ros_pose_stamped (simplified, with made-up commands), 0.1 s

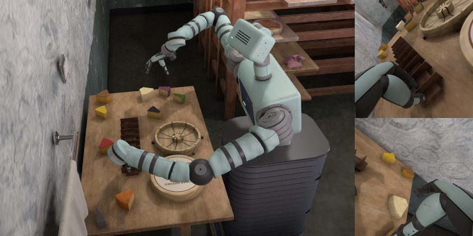R 462 -367 195, 0 0 -100, 94 -34 0, 81, tips 13 -10 103, 18 89 104, 3 90 105. L 629 111 54, 0 0 -100, 0 100 0, 6, tips 13 -26 105, 13 -52 105, 5 -37 62. Base. Camera 550 1127 1098, -9 -78 -62, -99 13 -2
right_pose: {position: {x: 0.4621, y: -0.3671, z: 0.1951}, orientation: {x: -0.818, y: -0.575, z: 0.000, w: 0.002}}
right_gripper: {position: 0.0806}
right_thumb: {thumb_x: 0.0126, thumb_y: -0.0103, thumb_z: 0.1033}
right_index: {index_x: 0.0178, index_y: 0.0890, index_z: 0.1043}
right_middle: {middle_x: 0.0034, middle_y: 0.0896, middle_z: 0.1053}
left_pose: {position: {x: 0.6295, y: 0.1107, z: 0.0541}, orientation: {x: 0.000, y: -1.000, z: -0.001, w: 0.001}}
left_gripper: {position: 0.0063}
left_thumb: {thumb_x: 0.0129, thumb_y: -0.0255, thumb_z: 0.1046}
left_index: {index_x: 0.0129, index_y: -0.0523, index_z: 0.1050}
left_middle: {middle_x: 0.0053, middle_y: -0.0366, middle_z: 0.0624}
base: {forward: 0.0000, left: 0.0000, turn_left: 0.000}

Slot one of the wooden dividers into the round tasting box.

right_pose: {position: {x: 0.4619, y: -0.3671, z: 0.1952}, orientation: {x: -0.818, y: -0.575, z: 0.000, w: 0.003}}
left_pose: {position: {x: 0.6294, y: 0.1111, z: 0.0542}, orientation: {x: 0.001, y: -1.000, z: -0.002, w: 0.001}}
left_gripper: {position: 0.0040}
left_thumb: {thumb_x: 0.0129, thumb_y: -0.0285, thumb_z: 0.1046}
left_index: {index_x: 0.0129, index_y: -0.0503, index_z: 0.1050}
left_middle: {middle_x: 0.0053, middle_y: -0.0365, middle_z: 0.0624}
base: {forward: 0.0000, left: 0.0001, turn_left: 0.000}
